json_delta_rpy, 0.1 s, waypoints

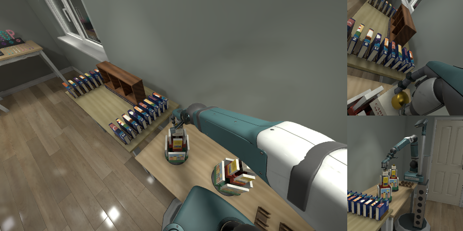R 290 412 377, 0 0 -100, 52 86 0, 3, tips 2 33 125, 28 57 125, 7 45 70. Base. Head 37 50. Camera 1 219 874, 51 39 -77, 60 -80 0

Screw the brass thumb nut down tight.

{"arm": {"position": {"x": 0.4, "y": 0.3, "z": -0.5}, "rotation": {"roll": 0.6, "pitch": -0.3, "yaw": -0.2}, "grip": 0.00, "thumb": {"thumb_x": 10.2, "thumb_y": 6.4, "thumb_z": -0.3}, "index": {"index_x": -4.3, "index_y": -9.4, "index_z": -3.3}, "middle": {"middle_x": 0.0, "middle_y": 0.0, "middle_z": -0.8}}, "base": {"forward": 0.2, "left": 0.0, "turn_left": 0.0}, "head": {"pan": -0.1, "tilt": 0.0}}
